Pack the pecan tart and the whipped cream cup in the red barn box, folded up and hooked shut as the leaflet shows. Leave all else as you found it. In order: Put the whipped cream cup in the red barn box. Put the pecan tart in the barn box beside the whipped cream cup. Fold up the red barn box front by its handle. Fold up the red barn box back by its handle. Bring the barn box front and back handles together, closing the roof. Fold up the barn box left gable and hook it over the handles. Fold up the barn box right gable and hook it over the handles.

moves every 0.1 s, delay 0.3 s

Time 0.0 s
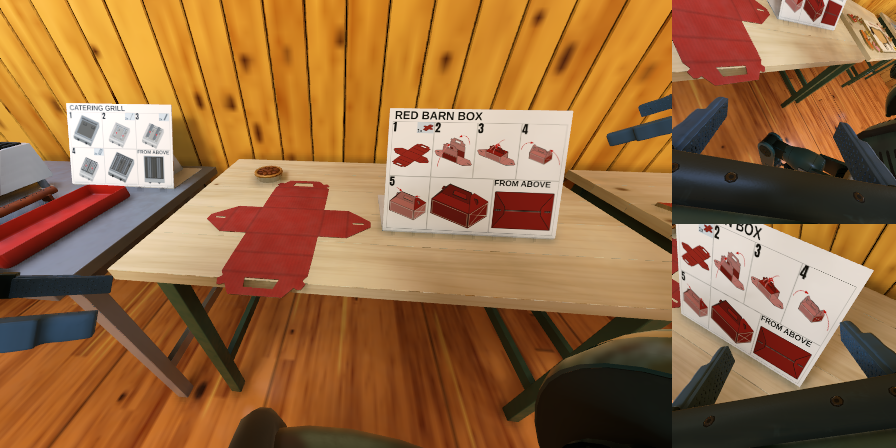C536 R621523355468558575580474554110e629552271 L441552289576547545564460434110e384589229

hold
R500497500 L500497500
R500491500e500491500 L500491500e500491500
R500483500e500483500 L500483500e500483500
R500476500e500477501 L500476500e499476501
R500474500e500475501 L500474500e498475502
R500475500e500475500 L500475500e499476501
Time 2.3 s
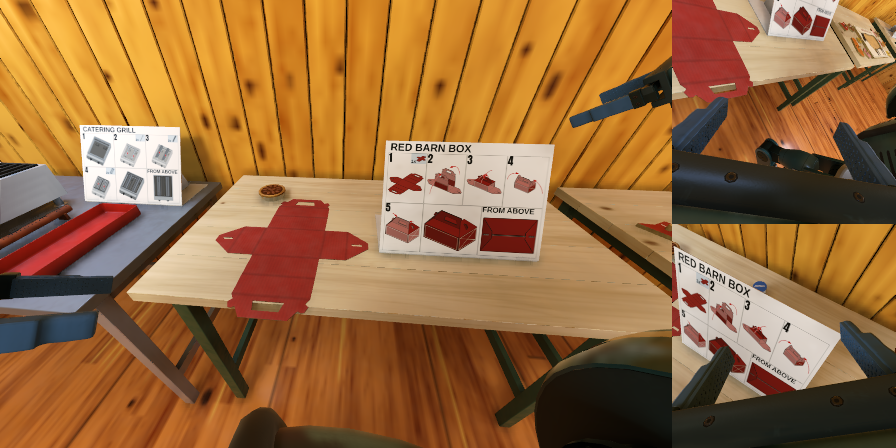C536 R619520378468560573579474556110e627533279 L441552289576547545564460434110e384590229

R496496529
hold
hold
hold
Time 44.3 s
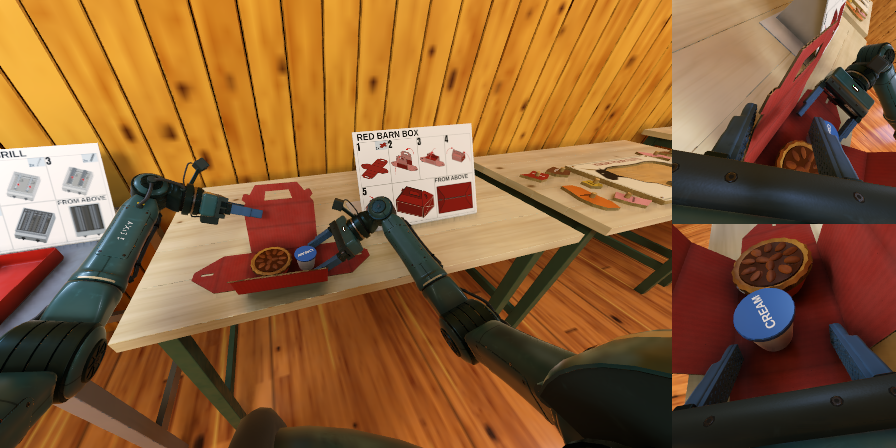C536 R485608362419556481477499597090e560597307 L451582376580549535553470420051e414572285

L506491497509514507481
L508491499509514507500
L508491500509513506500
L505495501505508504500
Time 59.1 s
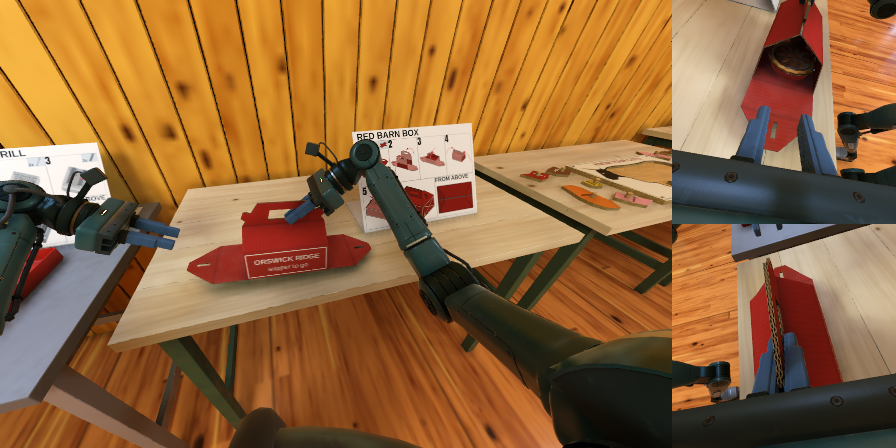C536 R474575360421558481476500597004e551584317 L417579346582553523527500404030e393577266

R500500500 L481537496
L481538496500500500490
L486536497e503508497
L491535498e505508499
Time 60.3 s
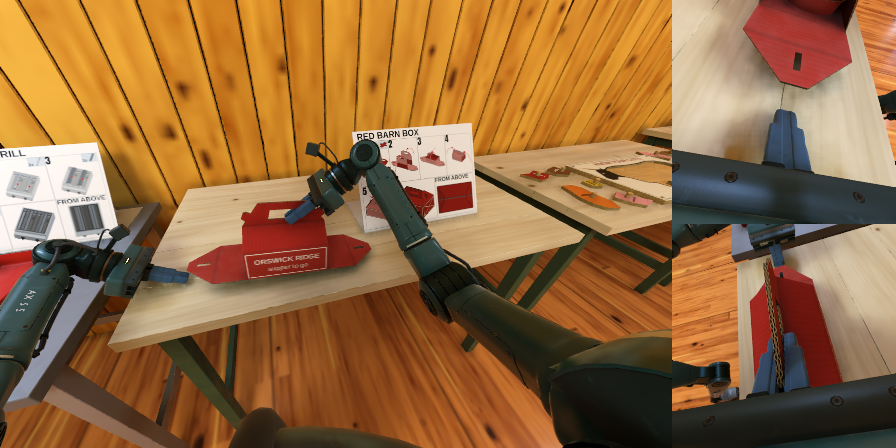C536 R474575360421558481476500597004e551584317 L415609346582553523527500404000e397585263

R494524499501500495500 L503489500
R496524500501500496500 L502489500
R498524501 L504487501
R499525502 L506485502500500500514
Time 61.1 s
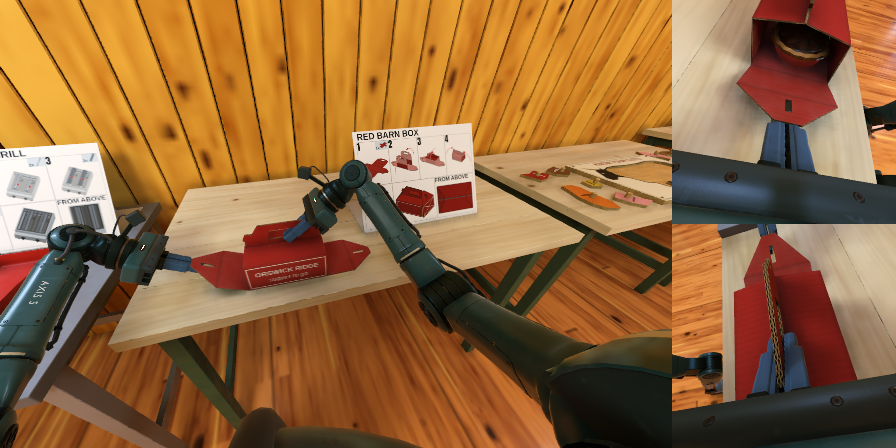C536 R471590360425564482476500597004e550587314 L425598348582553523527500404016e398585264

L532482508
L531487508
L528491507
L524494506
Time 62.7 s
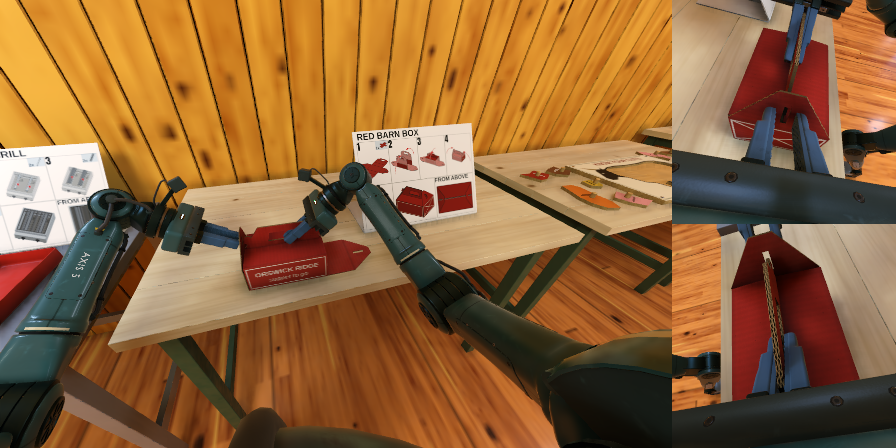C536 R471590360425564482476500597004e550588314 L445586353581553523527500404019e405585271

L504501502
L509501503
L510501503500499500500
L510502502
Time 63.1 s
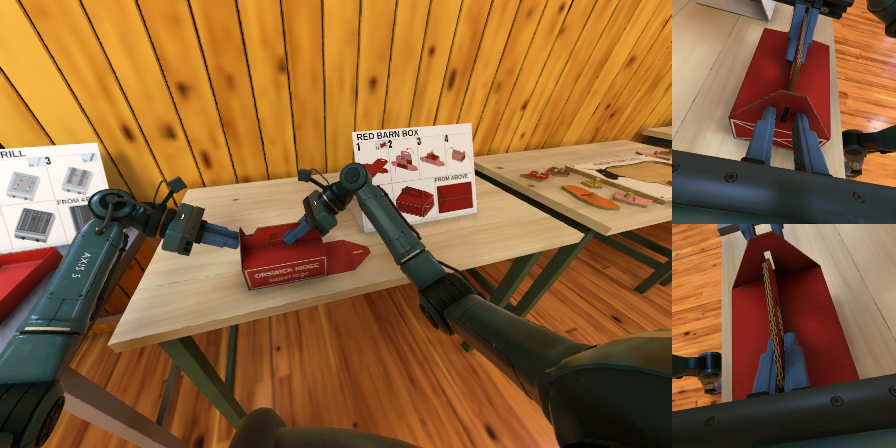C536 R471590359425564482476500597004e550588314 L446586353581553523527500404019e405585271

L509504502
L509504502
L508504502
L510505503
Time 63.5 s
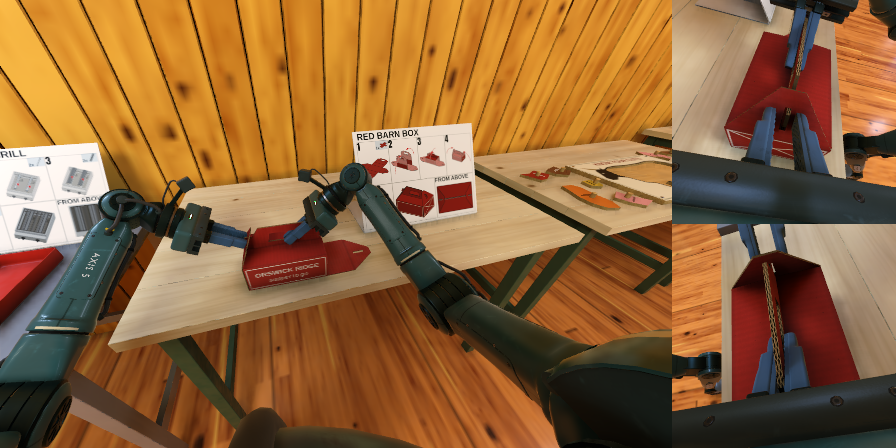C536 R471590359425564482476500597004e550588314 L450587354581553524528500404019e407586272

R498502499 L509505502
L507504501500500499500
L501498500
L495491498
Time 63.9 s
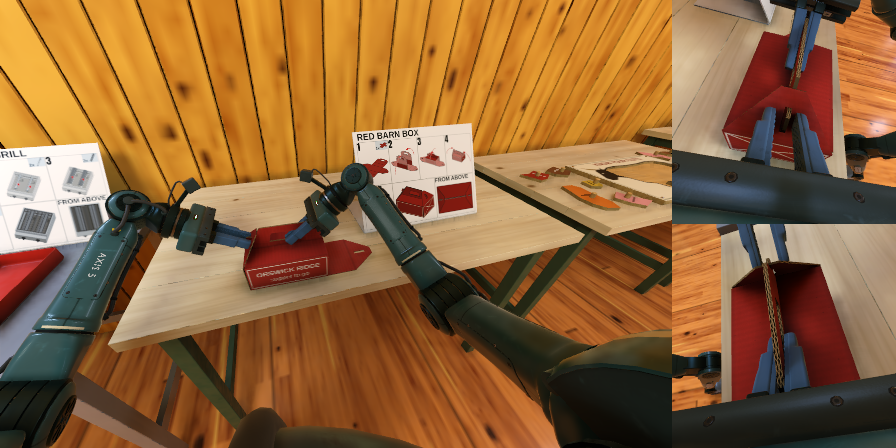C536 R472590360425564482476500597004e551588314 L451587355581554524528500404019e407586272

L489485496
L486485496
L491490498
hold
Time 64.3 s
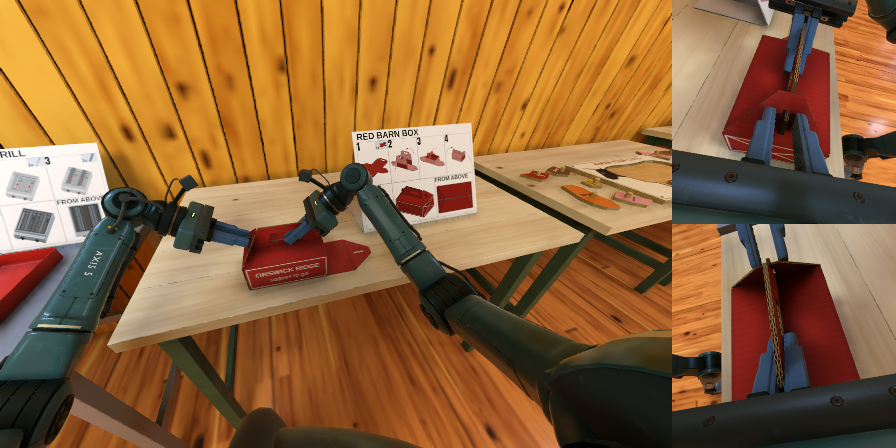C536 R471590359425564482476500597004e550588314 L449584354581553524528500404019e406585272

hold
hold
R499502500500500499524 L519496505499501503505e511497510
L537493510499503505508e520492519
L544493511499503506500e522490521
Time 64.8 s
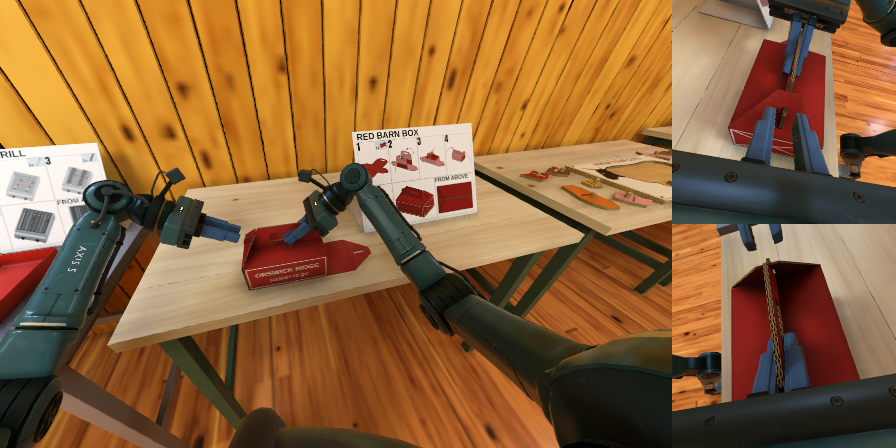C536 R471590359425564482476500597004e551588314 L447582353582553524528500404019e404584272

R503500500 L539497510499502505495
R511489501 L538504509499502502500
R527477506500500500522 L528514507500500501492
R538476510500501501500 L521516505
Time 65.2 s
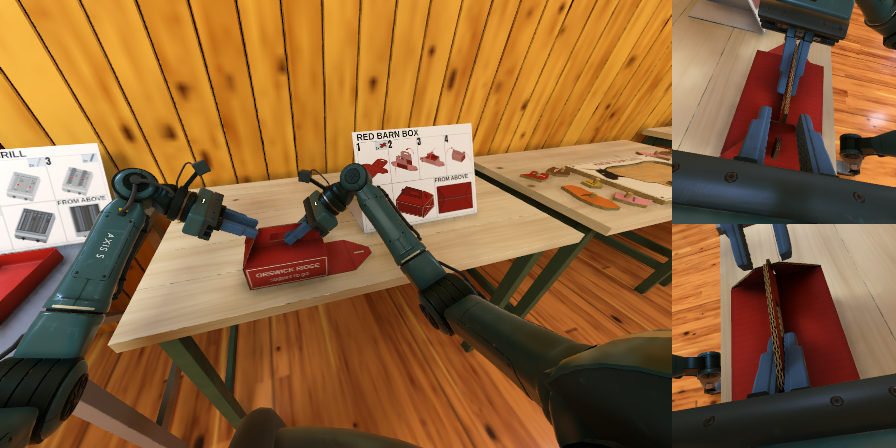C536 R473590360426564482477500597004e551588314 L459579357578559520525500403027e413580280

R540485510500502501500 L519516504500500500482
R542498511499505502495 L512510503
R543509511499507503489 L504504502
R544516511499508504500
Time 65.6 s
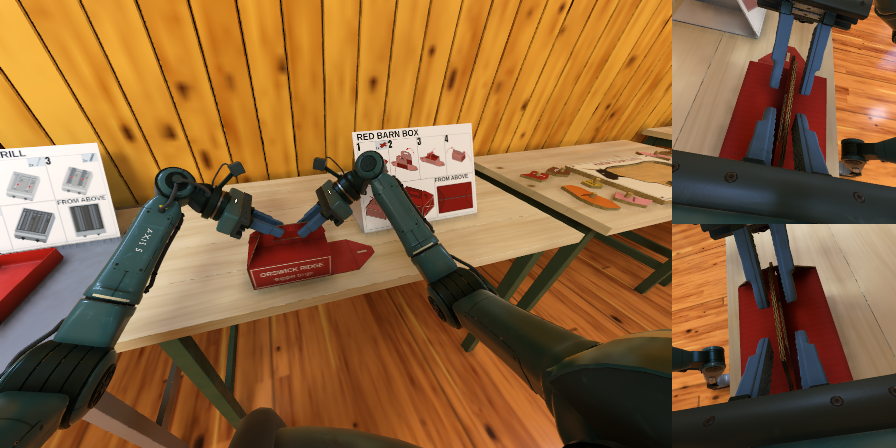C536 R486582363425564483478499598026e558585316 L473585360577560519524500403009e418582281

R544517511500507504495
R544518511500507504500
R544518511500508504497
R544518511499508503500
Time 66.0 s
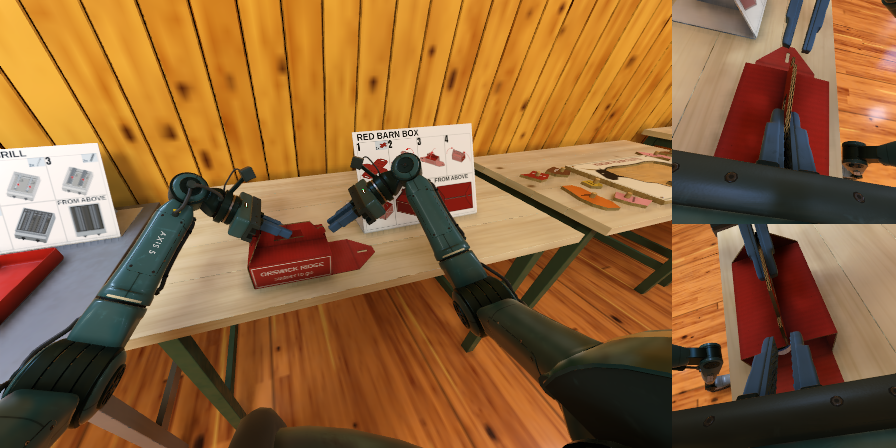C536 R502586367421560490487500599011e570590310 L474586360578560519524500403003e419582281

R543518511499508503495 L499501500500500499500
R537520510500507503500 L495498499501500496500
R530523508500506503500 L492494498502500492500
R515528503 L490492498503500490500
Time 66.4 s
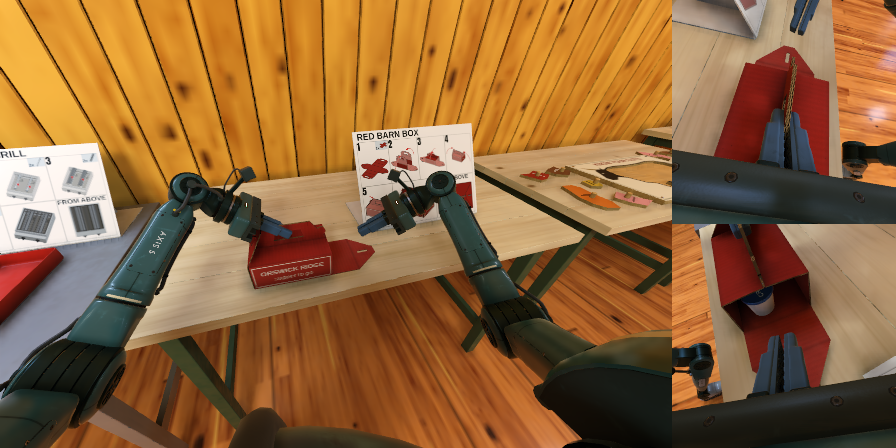C536 R523595372417555500500500600000e580593304 L474586360578560519524500403003e419582281

R502531500 L490492498503500490500
R489522497 L493494499
R481508496
R474500494 L499499500500500499500
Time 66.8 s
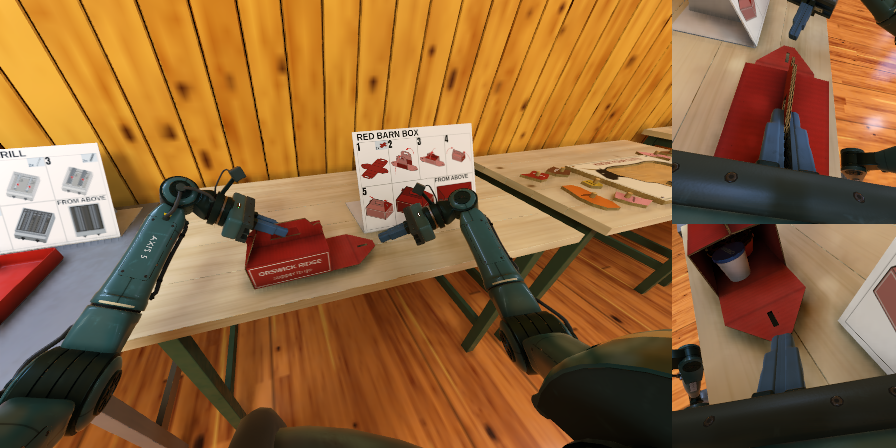C536 R531604374415553505505500600000e583597299 L471583359583551521524500403003e417585279

R471497493 L500500500500500500500
R476484494500499500500 L504503501499500503500
R482471496500498500514 L508507501498500507500
R483465497500494500500 L510509502498500509500
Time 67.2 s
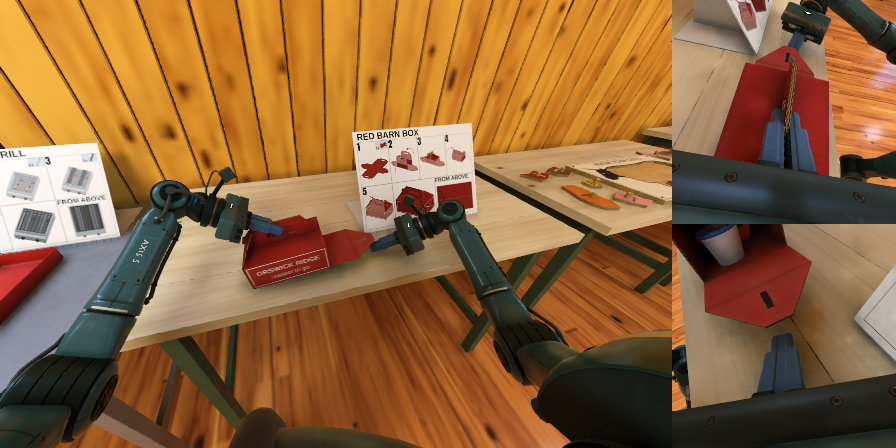C536 R523608372415553504505500600000e579599298 L469583359585548521524500403003e417585278

R478467495500489500519 L509509502498500509500
R473471494500487500500 L506506502
R470475493500487500500 L502503501
R469482492500489500500 L500502500500500500500
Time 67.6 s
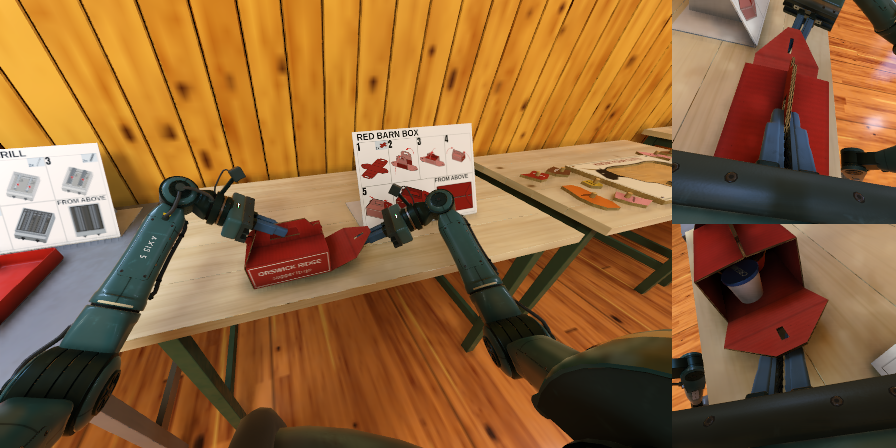C536 R513595370415553497497500600018e575595304 L473586360578559519524500403003e418582281

R469487493500492500500
R472492494500496500500
R478495495
R487497497
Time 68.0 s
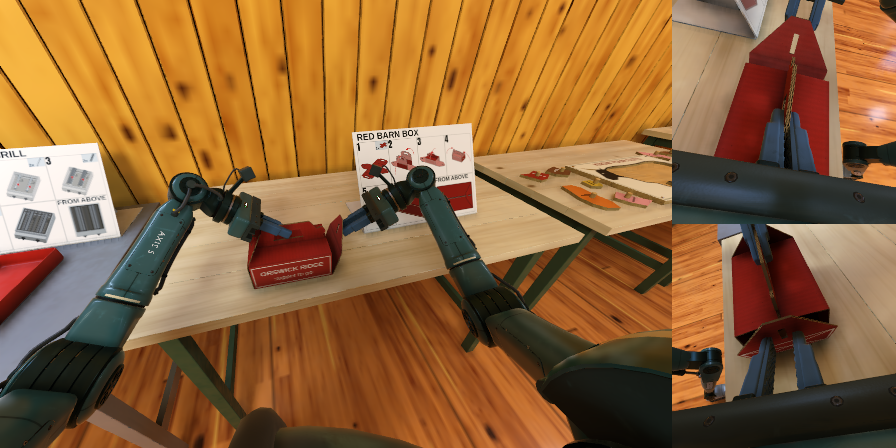C536 R500586367417553484481500598019e566590312 L473586360577560519524500403003e418582281

R495499499
hold
hold
hold
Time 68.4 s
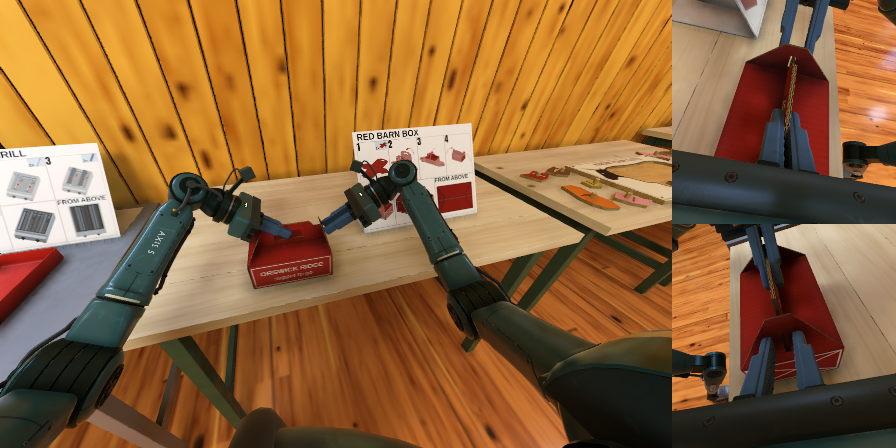C536 R494585365417553483480500598019e563590312 L473586360577560519524500403003e418582281

R496502499
R493503498
R492504498
R492504498
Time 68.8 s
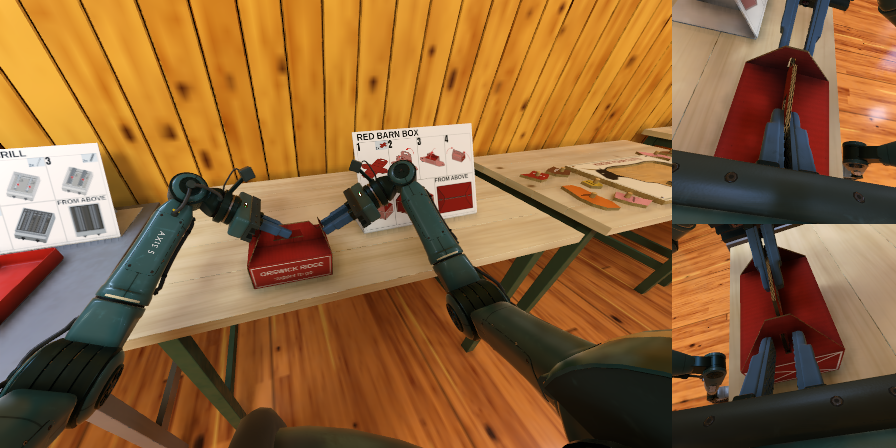C536 R493585365417553483480500598019e563590312 L473586360577560519524500403003e418582281

R492504498
R491505498
R492505498
hold
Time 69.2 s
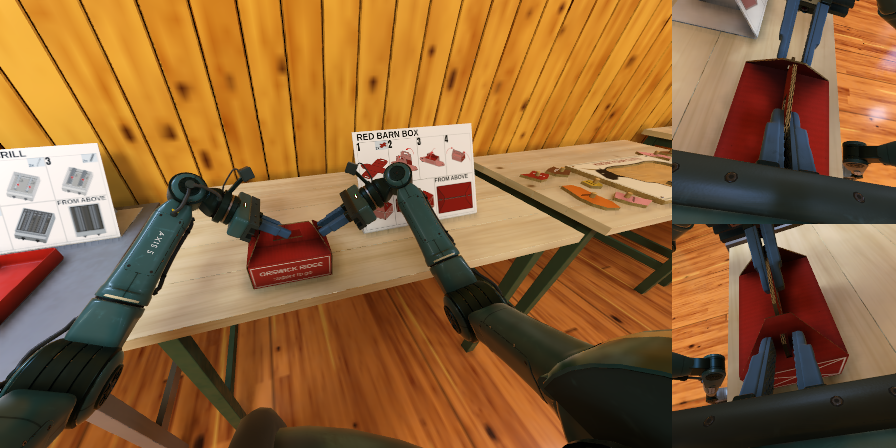C536 R491586365417553483480500598019e562590312 L473586360577560519524500403003e418582281

hold
R503496500 L503501500500500500537
R512487502500500501510
R521480503500500501500 L503501501
R525479501500500500529 L498498500
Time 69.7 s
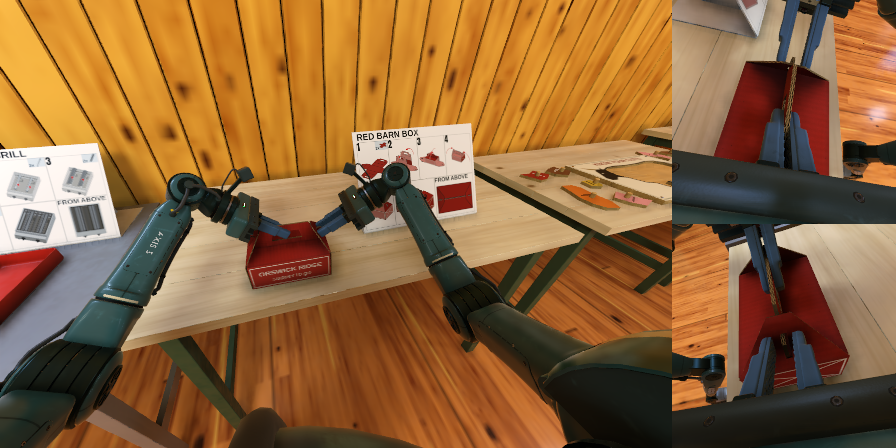C536 R491586364417554482479500598019e562590312 L473586360578560519524500403005e418582281

R525480498 L484488496
R526481496500500500532e524491502 L469476492500500500518e485494497
R525481495e529488501 L464471487
R526481495500500500534e530486500 L465471484500500500531
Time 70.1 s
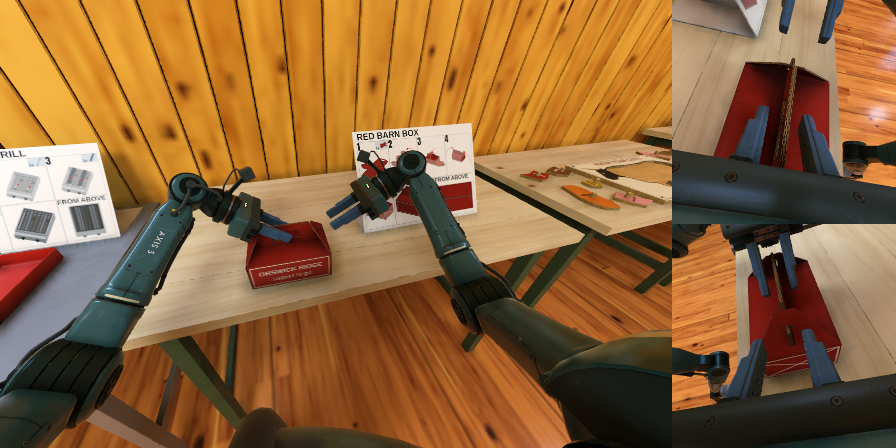C536 R500577365417553483480500598047e567587313 L471585359577560519524500403040e416581281

R525481495e524488499 L467472479
R525482495500500500536e522489499 L469473475500500500540
R525481495e523487498 L470473472500500500540
R523482495e524485497 L473475474500501500533e473490485
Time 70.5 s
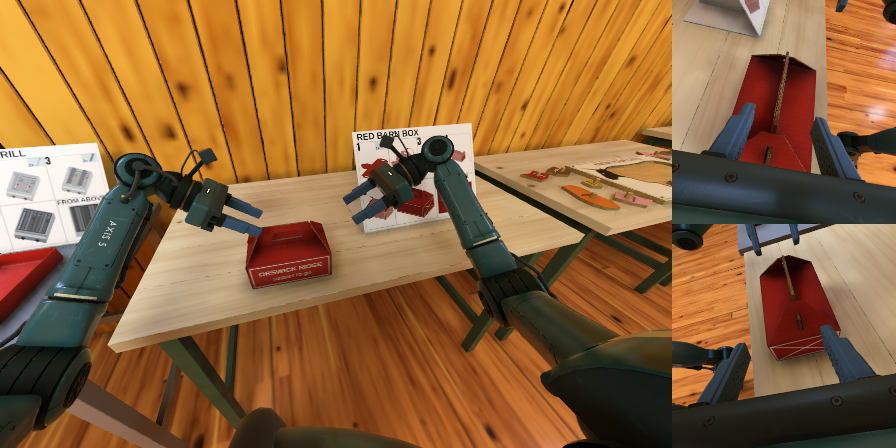C536 R511569362417553483480500598083e578582314 L456572353577560520524500403068e408578278

R515488497e516489498 L483484483e478489489
Re507496499 L493495494
hold
R500501500
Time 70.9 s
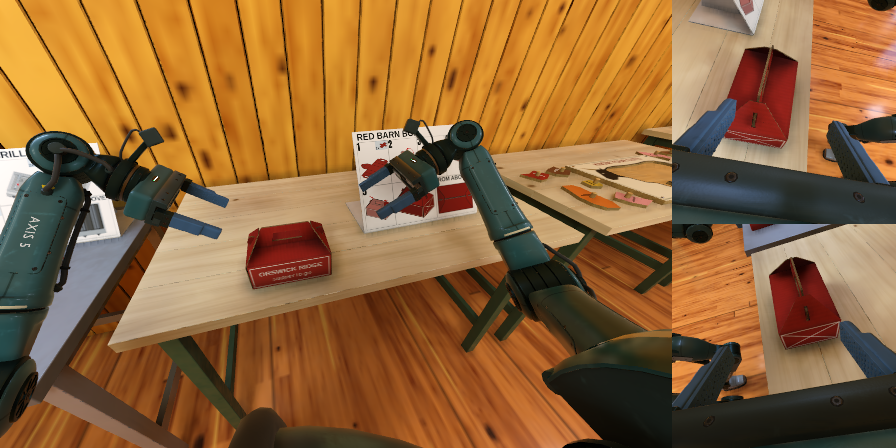C536 R520562361417553483480500598110e587577313 L445562343577560520524501403104e398575273

hold
hold
L501500500
hold
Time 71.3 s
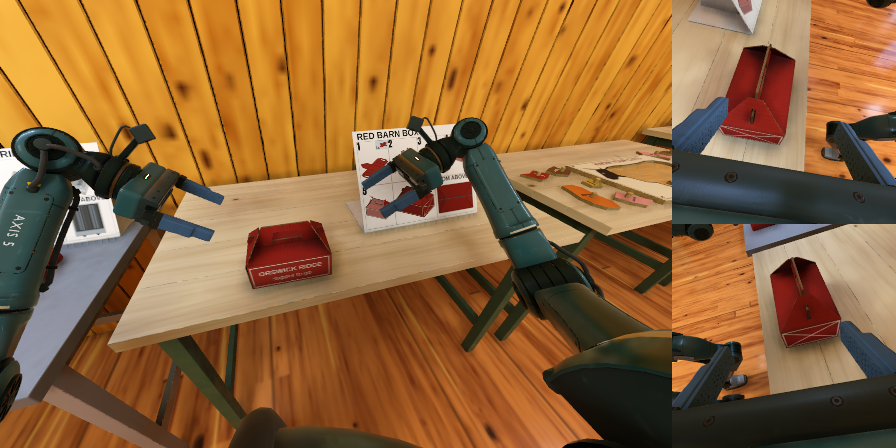C536 R520562360417553483480500598110e588576313 L445562343578560519524501403110e398575273

hold
hold
hold
hold
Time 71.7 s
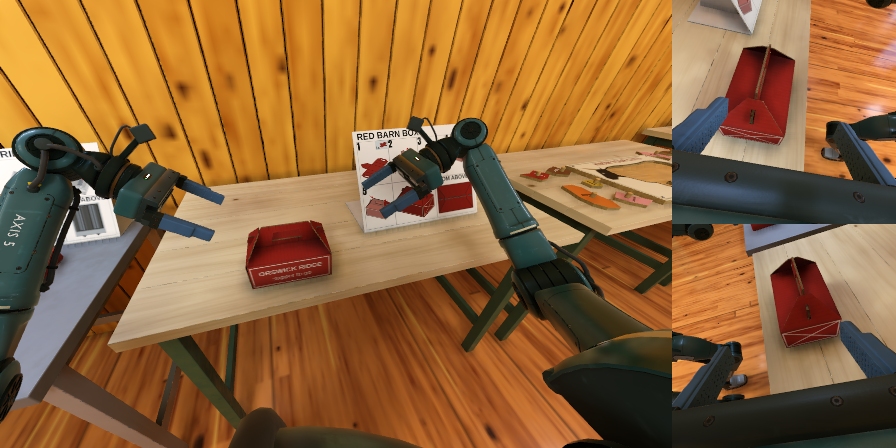C536 R520562360417553483480500598110e588576313 L445562343578560519524501403110e398575273

hold
hold
hold
hold
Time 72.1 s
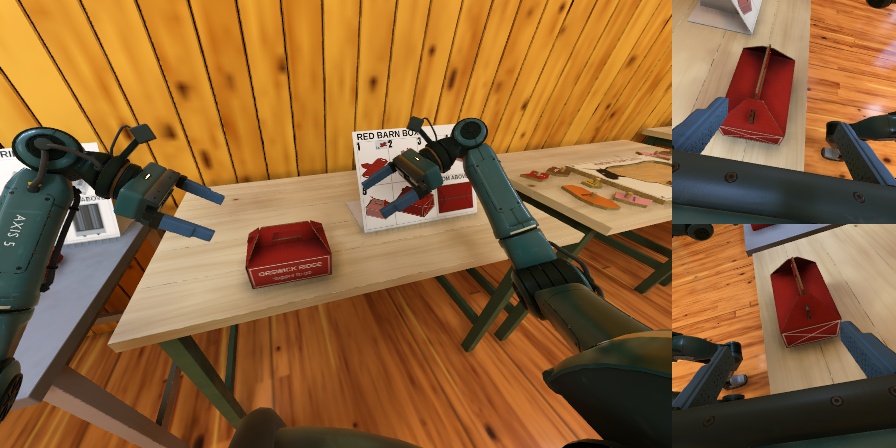C536 R520562360417553483480500598110e588576313 L445562343578560519524501403110e398575273

done
